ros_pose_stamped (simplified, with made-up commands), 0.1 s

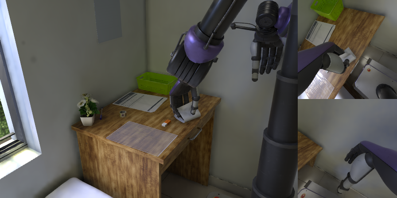R 204 -329 1017, 0 0 -100, 3 -100 0, 118, tips 16 -21 214, 37 123 219, 7 123 219, -22 124 213, -48 128 191. L 450 -132 794, -44 17 -88, -80 37 47, 0, tips 35 -108 198, 37 -124 220, 7 -123 219, -22 -124 213, -48 -128 191. Camera -24 1036 1445, 50 -76 -41, -84 -54 -2
right_pose: {position: {x: 0.2045, y: -0.3286, z: 1.0166}, orientation: {x: 1.000, y: 0.014, z: 0.000, w: 0.001}}
right_gripper: {position: 0.1182}
right_thumb: {thumb_x: 0.0158, thumb_y: -0.0213, thumb_z: 0.2141}
right_index: {index_x: 0.0366, index_y: 0.1229, index_z: 0.2192}
right_middle: {middle_x: 0.0072, middle_y: 0.1233, middle_z: 0.2195}
right_ring: {ring_x: -0.0217, ring_y: 0.1242, ring_z: 0.2128}
right_little: {little_x: -0.0482, little_y: 0.1281, little_z: 0.1913}
left_pose: {position: {x: 0.4498, y: -0.1324, z: 0.7940}, orientation: {x: 0.527, y: -0.814, z: -0.198, w: 0.141}}
left_gripper: {position: 0.0000}
left_thumb: {thumb_x: 0.0353, thumb_y: -0.1083, thumb_z: 0.1981}
left_index: {index_x: 0.0367, index_y: -0.1244, index_z: 0.2196}
left_middle: {middle_x: 0.0073, middle_y: -0.1231, middle_z: 0.2194}
left_ring: {ring_x: -0.0217, ring_y: -0.1240, ring_z: 0.2129}
left_little: {little_x: -0.0478, little_y: -0.1279, little_z: 0.1910}

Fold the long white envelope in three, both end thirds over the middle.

right_pose: {position: {x: 0.2049, y: -0.3287, z: 1.0165}, orientation: {x: 1.000, y: 0.014, z: 0.000, w: 0.001}}
right_thumb: {thumb_x: 0.0157, thumb_y: -0.0215, thumb_z: 0.2146}
right_index: {index_x: 0.0365, index_y: 0.1236, index_z: 0.2197}
right_middle: {middle_x: 0.0072, middle_y: 0.1235, middle_z: 0.2195}
right_little: {little_x: -0.0482, little_y: 0.1280, little_z: 0.1913}
left_pose: {position: {x: 0.4467, y: -0.1306, z: 0.7900}, orientation: {x: 0.525, y: -0.814, z: -0.204, w: 0.143}}
left_thumb: {thumb_x: 0.0338, thumb_y: -0.0949, thumb_z: 0.2061}
left_index: {index_x: 0.0366, index_y: -0.1227, index_z: 0.2197}
left_middle: {middle_x: 0.0073, middle_y: -0.1233, middle_z: 0.2194}
left_ring: {ring_x: -0.0218, ring_y: -0.1246, ring_z: 0.2129}
left_little: {little_x: -0.0477, little_y: -0.1278, little_z: 0.1910}
